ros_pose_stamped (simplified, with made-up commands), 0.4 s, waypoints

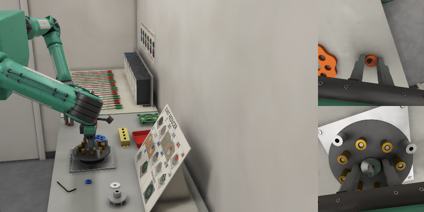R 402 55 62, 0 0 -100, 3 -100 0, 46. L 234 442 13, -1 -1 -100, -90 44 0, 25. Base. Camera 609 -1414 843, 6 93 -37, 100 -6 1
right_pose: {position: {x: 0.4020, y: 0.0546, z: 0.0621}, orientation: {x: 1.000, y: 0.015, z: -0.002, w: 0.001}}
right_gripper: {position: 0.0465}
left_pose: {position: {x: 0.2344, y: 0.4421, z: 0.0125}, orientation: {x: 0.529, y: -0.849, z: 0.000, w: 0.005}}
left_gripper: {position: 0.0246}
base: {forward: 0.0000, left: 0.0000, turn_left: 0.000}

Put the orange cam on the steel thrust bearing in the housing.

right_pose: {position: {x: 0.4044, y: 0.0511, z: 0.0897}, orientation: {x: 1.000, y: 0.015, z: -0.005, w: 0.000}}
right_gripper: {position: 0.0466}
left_pose: {position: {x: 0.2409, y: 0.4287, z: 0.0407}, orientation: {x: 0.528, y: -0.849, z: 0.001, w: 0.003}}
left_gripper: {position: 0.0000}
base: {forward: 0.0000, left: 0.0001, turn_left: 0.000}
